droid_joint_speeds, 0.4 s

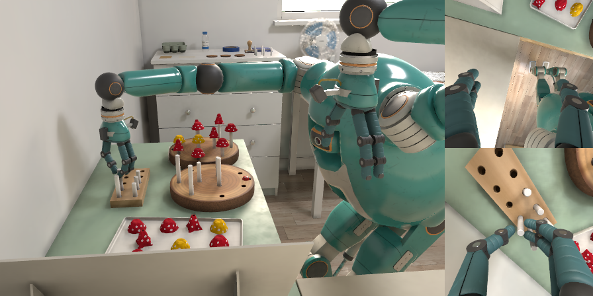R joints 120 31 -73 30 89 -92 -109, 705 -132 84, 2 0 -100, -70 72 -1, 14, tips 0 -15 146, 12 17 146, -12 16 147. L joints 75 134 -16 130 -42 92 -51, 296 325 263, 0 0 -100, 0 -100 0, 126, tips 0 75 145, 12 -74 147, -12 -74 147. Torso joints 346. Base. Camera 677 874 528, -24 -90 -37, -96 27 -1

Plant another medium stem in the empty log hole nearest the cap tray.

[-0.01, 0.00, 0.00, 0.01, 0.00, 0.01, 0.01, 1.00, 0.000, 0.017, 0.000, 0.000, -0.014, 0.000, 0.000, -0.014, 0.000, 0.00, 0.00, 0.00, 0.00, 0.00, 0.00, 0.00, 0.00, 0.000, 0.000, 0.000, 0.000, 0.000, 0.000, 0.000, 0.000, 0.000, 0.000, 0.000, 0.000, 0.000]
